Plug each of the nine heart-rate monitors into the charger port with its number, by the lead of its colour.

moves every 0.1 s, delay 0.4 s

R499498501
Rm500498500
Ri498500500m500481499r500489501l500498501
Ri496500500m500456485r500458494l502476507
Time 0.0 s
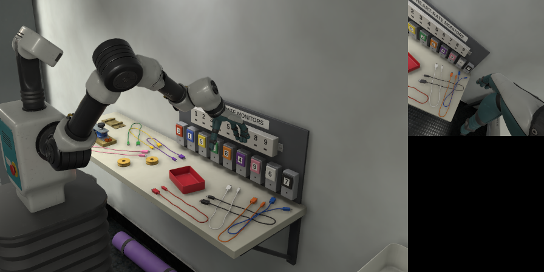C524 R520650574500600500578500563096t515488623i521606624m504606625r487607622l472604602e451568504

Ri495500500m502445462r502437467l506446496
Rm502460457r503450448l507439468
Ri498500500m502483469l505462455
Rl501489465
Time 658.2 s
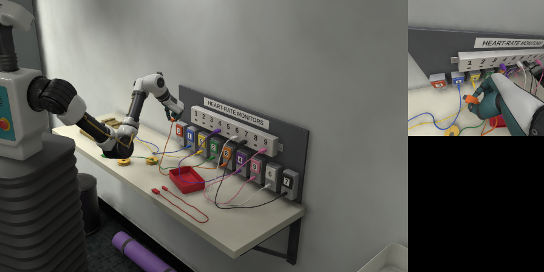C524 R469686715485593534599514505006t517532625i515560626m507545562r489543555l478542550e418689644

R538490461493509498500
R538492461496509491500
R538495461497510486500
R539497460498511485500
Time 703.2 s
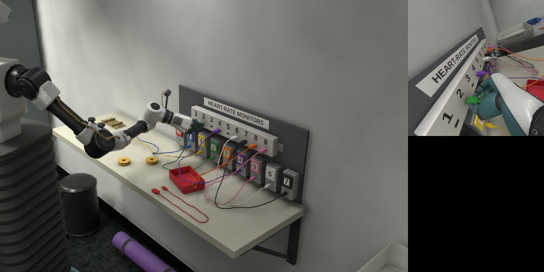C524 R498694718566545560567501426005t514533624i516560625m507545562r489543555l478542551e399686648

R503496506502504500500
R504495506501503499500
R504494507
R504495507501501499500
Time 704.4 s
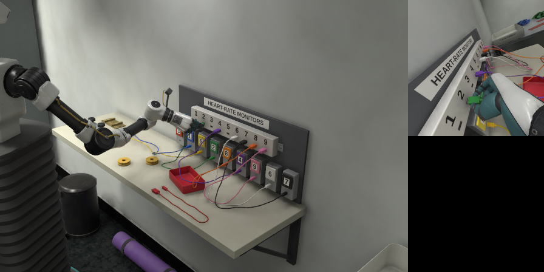C524 R498694719570545555560503420003t511535623i515562626m507545562r489544555l478542551e398687655

R505498505
R505501505
R505502506
R504500506
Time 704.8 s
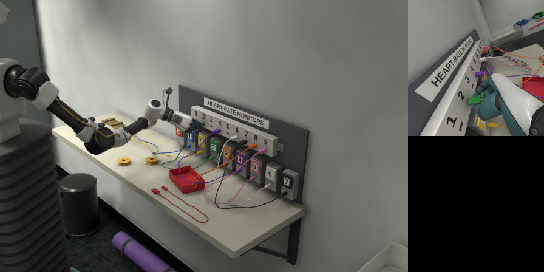C524 R498693719571545554559504419003t509536623i515562626m507545562r489544555l478542551e398686656

R504497507
hold
hold
hold
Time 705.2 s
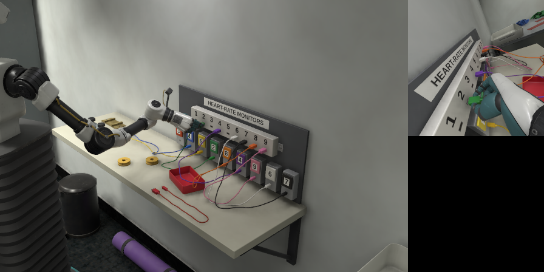C524 R498694719571545554559503419003t510536623i515562626m507545562r489544555l478542551e398687656

R501498502500496498500
R498498499499494498500
R498498499499495498500
hold
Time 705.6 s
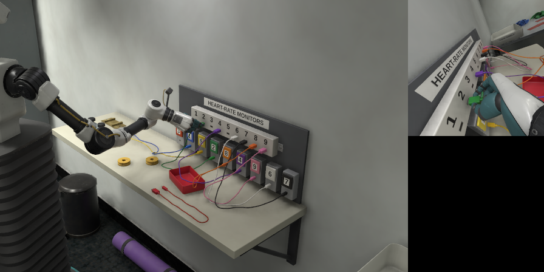C524 R499694719571545554559503419003t510536623i515563626m507545562r489544555l478542551e398686656

R498497502500499499500
hold
hold
Rt507529488
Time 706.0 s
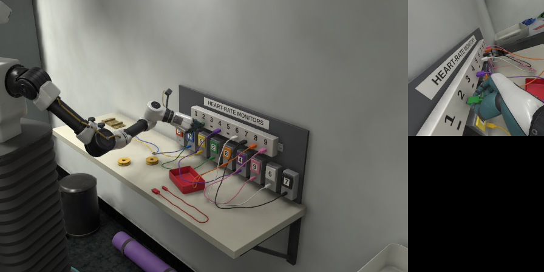C524 R498694719568545557564502423003t512535623i515562626m507545562r489544555l478542551e398686651

Rt506521492i505475489m500500502r500499502l500499501
Rt504504499i502492497m499499507r501496504l501498505
Rt503492501i500504499m499500507r500499506l500499506
Rt503490501i500505499m500499509r500499508l501498507
Rt503490501i499505500r500500507
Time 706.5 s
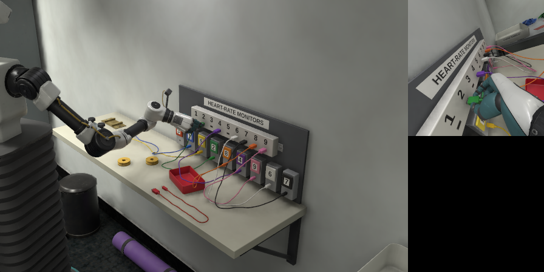C524 R498694719568545558564501423003t512535623i515562626m507545562r489544555l478542551e398687651

Rt501495500i500503500r500499506
R499499499t500499500i500501500r500500504
Rt500501500i500499500r500500503
hold
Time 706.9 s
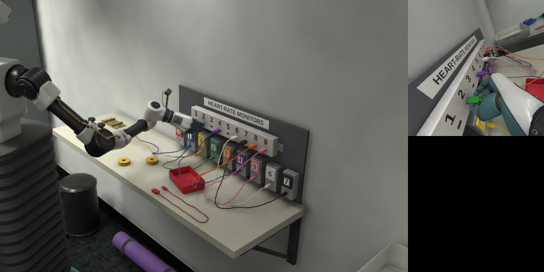C524 R498693719568545558564501423011t514529624i515566625m506544570r490541562l478540557e398687651

R498499499500499499500
R498499499500498499500r500500499
R498499498
R498498498500499500500
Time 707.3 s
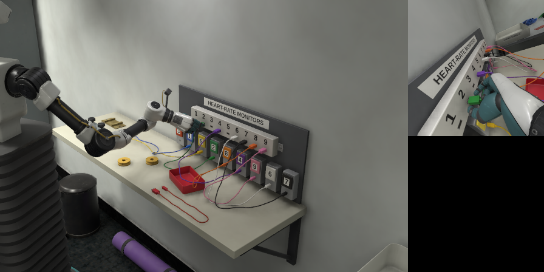C524 R498694719568545558564501423016t515525624i515569625m507543574r490540568l479539559e398687651

R498499498499499500500r500500499
R498499499499498500500
hold
Rr500500499
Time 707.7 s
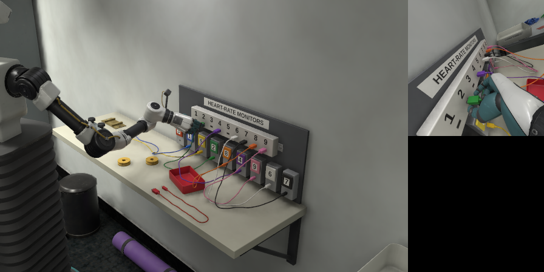C524 R498694719568544559565501424015t515525624i515568625m507543574r490540568l479539559e398686649

hold
hold
Rt500505500i500495500
hold
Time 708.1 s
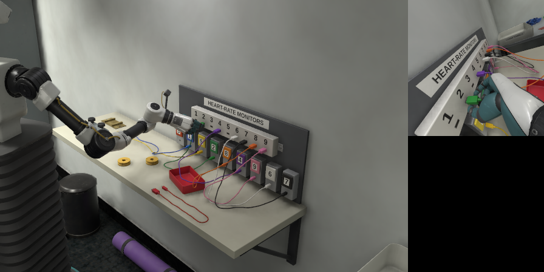C524 R497694718566545560567500426015t515525624i515568625m507543574r490540567l479539559e399686648

Ri500495500
Rt499504500i500499500
Rt499504500
R499498500t500504500
Rt500504500
Rt501510497i502487497m499500499r500500499
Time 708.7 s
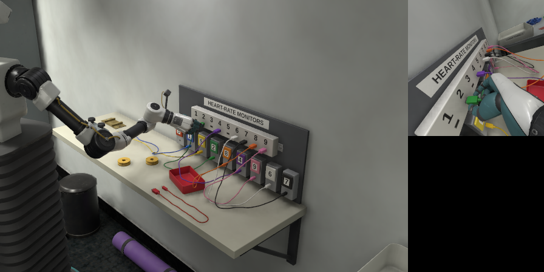C524 R498694718566545560567500426009t516530624i515565626m507543574r490540566l479539559e399686648

Rt502522491i504475491m500500497r500500497l500501498
Rt504531485i506466484l501500497
Ri506468485m500500497r500500497l501501497
Rm500500497r500500497l501501497
Rm500500497r500500497
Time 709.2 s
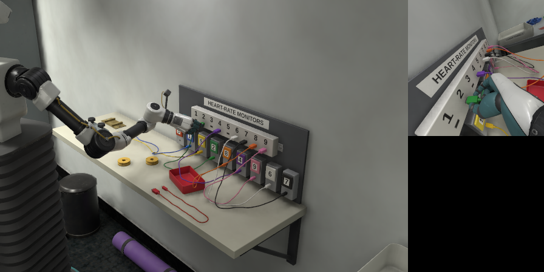C524 R497694718566545560567500426005t515534625i515564626m507543574r490540566l479539559e399686648

Rm500500497r500500497l500500498
Rt504530486m500500497r500500497l500500498
hold
R499498501500501500500i506468485m500500497r500501498l500501498
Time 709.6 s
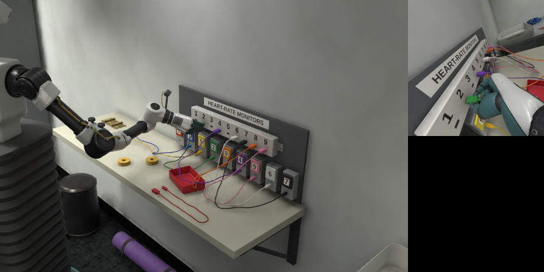C524 R498694718566545560567500426003t515535624i516563625m507543570r490540562l479540556e399686648

R500498503501502500500
R502498504501503500500
R503498505501504500500m500501498r500501499l500501499
R504497506501504500500
R504496507501503501500
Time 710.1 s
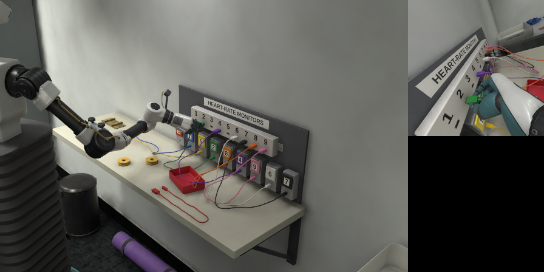C524 R498694718567545559566501425003t515535624i515562625m507544565r490540558l479541552e399686648

R504497507501502501500m500501500r499501499
R504500507
R504503506500501499500
R504504506
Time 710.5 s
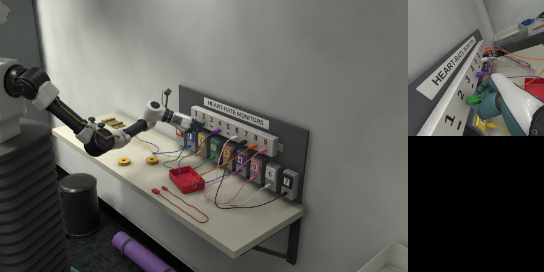C524 R498693719569544557562502422003t513535624i515563625m507544563r490541557l478542551e398687652

R505502506
R505499506
R506497506500501500500
R506496506
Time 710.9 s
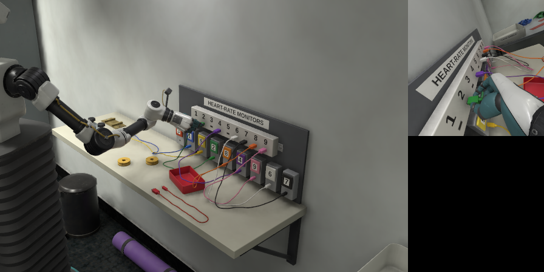C524 R498694719570544555561502421003t512536623i515563625m507545563r490542556l478542551e398687654

R506497506
R507500505
R507502505
R507503506
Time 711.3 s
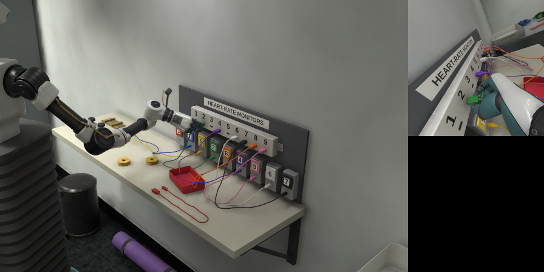C524 R498693719571545555560503420003t512536623i515563625m507545563r490542556l478542551e398687655

R506502507500501500500
R506499507
hold
hold
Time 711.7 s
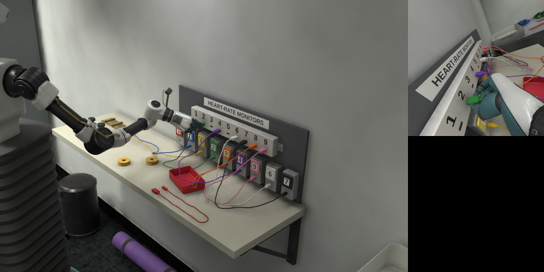C524 R498694719571545555560503420004t512535623i515562625m507545563r490542556l478542551e398686655

R506497506
R506496507
R506498507
R505500507
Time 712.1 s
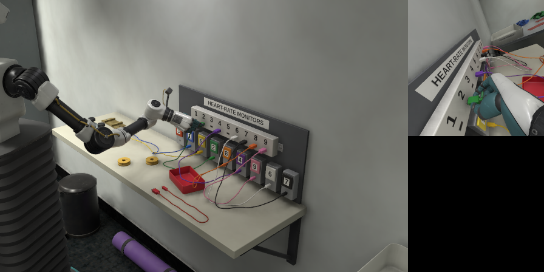C524 R498694719571545554559503419003t512536623i515563625m507545563r490542556l478542551e398686656

R505502507
R506503507
R506501506
R507499505
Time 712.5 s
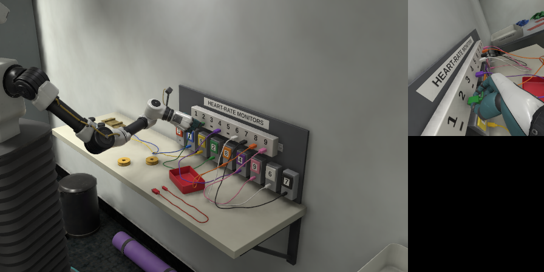C524 R498693719571545554559503419003t511536623i515563625m507545563r490542556l478542551e398686657

R507497505
R507496505
R507497505
R507499504
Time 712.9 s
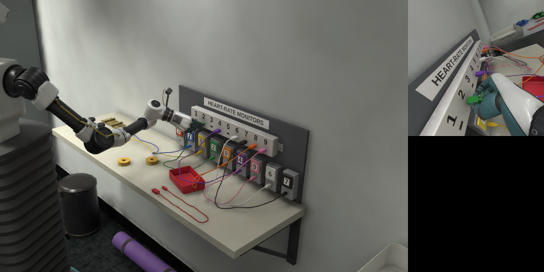C524 R498694720571545554559503419003t513535623i515563625m507545563r490542556l478542551e398687657

R507502504
R507503505
R507501505
R506499506
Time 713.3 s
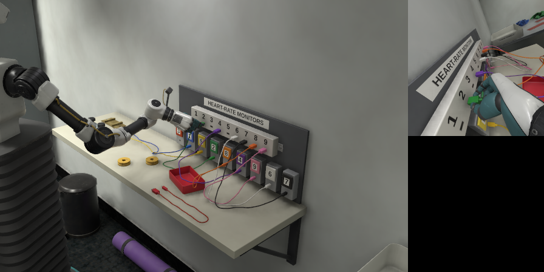C524 R498693720571545554559503419004t512535623i515562625m507545563r490542556l478542551e398686657

hold
hold
R504500502500496498500
R502500499499493498500
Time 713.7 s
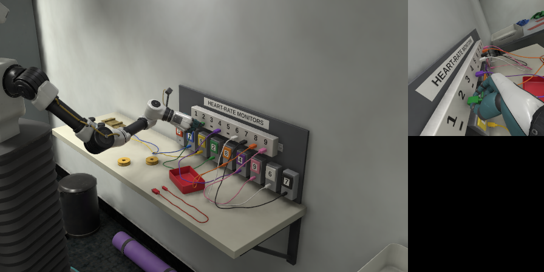C524 R498694719571545554559503420004t513535623i515562625m507545563r490542556l478542551e398686657

R500500497498492498500
R499499497498494498500
R498499497
R497499498
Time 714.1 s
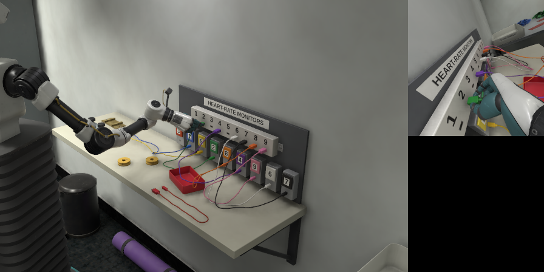C524 R498694719570544556562503421004t513534624i515562625m507545563r490542556l478542551e398686655

hold
hold
R499498499t503531487i506470486r500501499
Rt502523491i504478491m500500502r500500501l500499501
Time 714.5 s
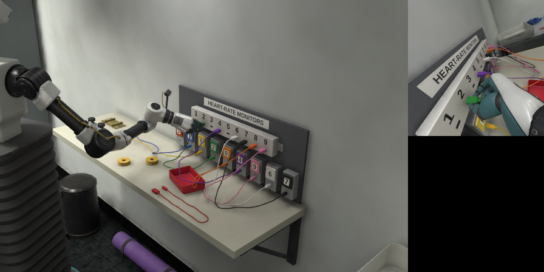C524 R498694719567544560567500426005t516533624i515561625m507545563r490542556l478542551e399686648

R499496499498500502500t500505498i501495498m500499504r500499504l500499503
R499495499496500504500t500493500i500507500m500497508r500499506l501498507
R498493499495500505500t500491500i500509500m499499508r500499505l501499504
R498492499495500505500t499491500i499509500m499500506r500500502
R498493499495500506500t499496500i499504500m500501503r500500502l500500502
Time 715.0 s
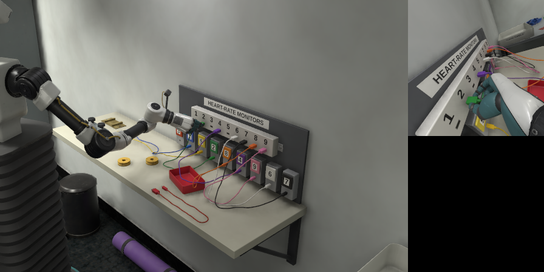C524 R498694719567544560567500426005t515533624i515561625m507545563r490543556l478542551e399686648

R498494499495500506500t500499500m500500502r500500502
R498494499495500505500t500501500i500499500
R498493500495500505500r500500502l500500501
R498494499495499505500
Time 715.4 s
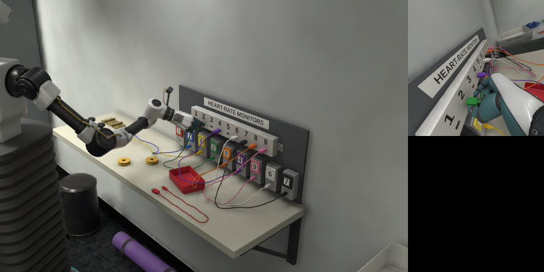C524 R498693718564552557567500426017t515525624i515569625m506543572r490541562l479540556e400685650

R497493499495499506500r500499501
R497493498495500506500r500499501l501499501
R496490497494501506500
R495487493493500507500
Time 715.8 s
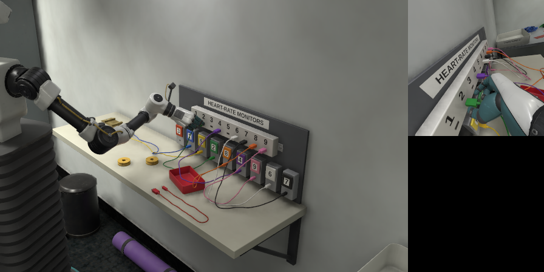C524 R498691718559560553567500426018t515524624i515570625m506543574r490541564l478540558e402683652

R493484490492500508500
R492482487492500509500
R491483488492500509500
R492484488493500508500
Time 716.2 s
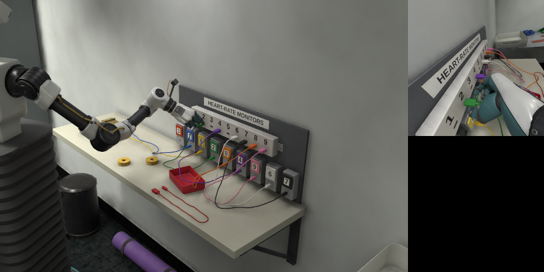C524 R497690717554568550567500426017t515524624i515570625m506543574r490540566l479539559e403681654

R493486491494500507500
R496490494496500504500
hold
hold
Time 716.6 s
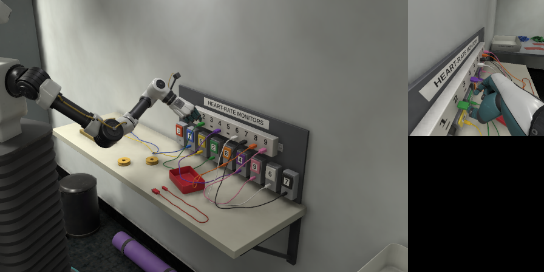C524 R494684712545580541567500426017t515524624i515570625m506543574r490540566l479539560e407677654

hold
R489495503498496500500t500499500i500500501
R479493506495492500500
R472496510494488500500
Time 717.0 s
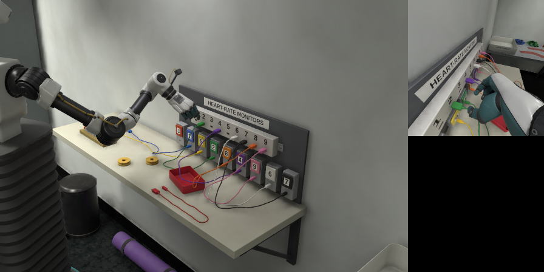C524 R492681710539585536567500426017t515524624i515570625m506543574r490540566l479539560e409675654

R470502514494485501500i500500499
R470507518494483503500
R470510520494481503500
R471512521495481503500
R471515522496480503500
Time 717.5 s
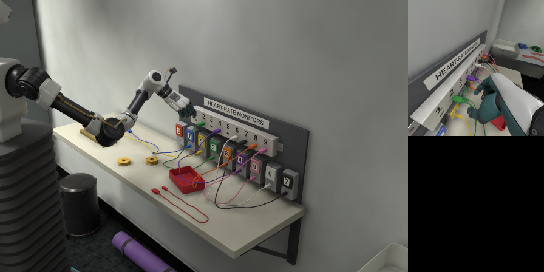C524 R486680712536586535574497433019t515523624i515570626m506543574r490540566l479539560e408676653

R472515523497480504500
R472517523497480504500
R472518524498480504500
R471520524499480503500
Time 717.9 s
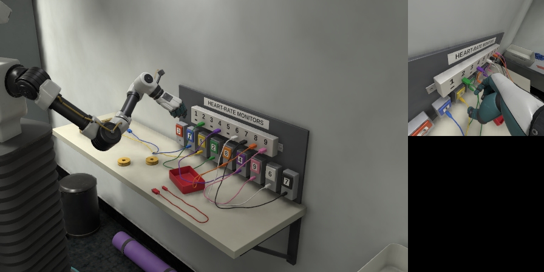C524 R474684720524590536588495453019t515523624i515570625m506543574r490540566l479539560e404681653

R470520526500480503500
R470522527500480504500
R470523528500481504500
R469524528501481504500
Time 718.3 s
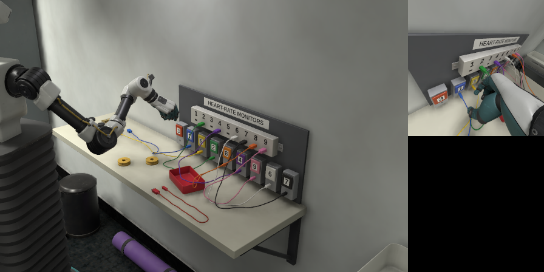C524 R462692729509593536598498479019t515523624i515570625m506543574r490540566l479539560e399686654

R467525529502481504500
R467525529503481504500
R472520524503485503500
R479514518502490502500
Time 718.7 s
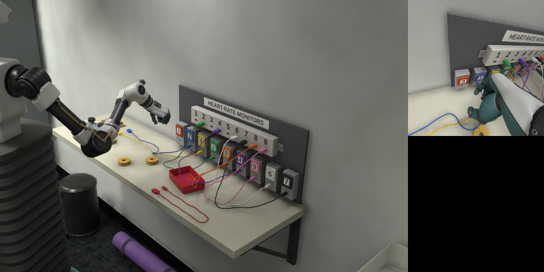C524 R450701740494593536600503507019t515523624i515570625m506543574r490540566l479539560e392691657

R488507510501495501500
hold
hold
R499498499
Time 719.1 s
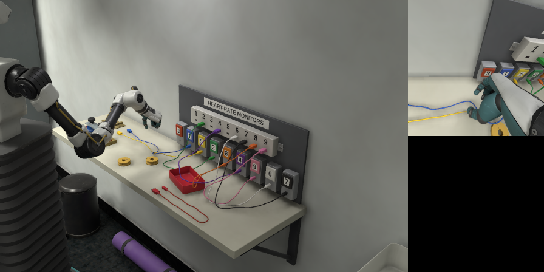C524 R438711751480591536595508531019t515523624i515570625m506543574r490540566l479539560e384695661

hold
B501502505
B505508519
B510515537
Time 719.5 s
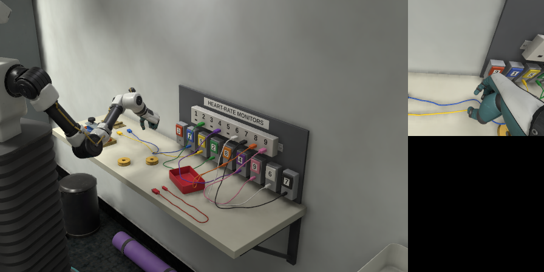C524 R435713754478591536593509536019t515523624i515570625m506543574r490540566l479539560e382696663

B513519548
B512518546
B509514534
hold
